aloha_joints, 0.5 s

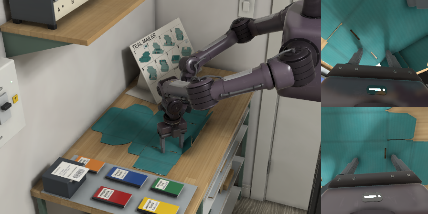R joints 63 23 -90 73 -60 -31 133, 546 -90 17, 25 -1 -97, -3 -100 0, 100. L joints 71 18 -101 67 -67 -10 90, 512 95 17, 0 0 -100, -75 -67 0, 70. Torso joints 850. Base. Camera 47 1624 1199, 27 -81 -53, -95 -31 -1
[1.240, 0.320, -1.764, 1.172, -1.172, -0.178, 1.576, 0.63, 1.094, 0.396, -1.569, 1.266, -1.051, -0.540, 2.319, 0.91, 0.850, 0.000, 0.000, 0.000]

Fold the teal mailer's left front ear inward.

[1.263, 0.285, -1.672, 1.004, -1.175, -0.195, 1.745, 0.64, 1.079, 0.389, -1.583, 1.243, -1.031, -0.523, 2.290, 0.91, 0.849, 0.000, 0.000, 0.000]
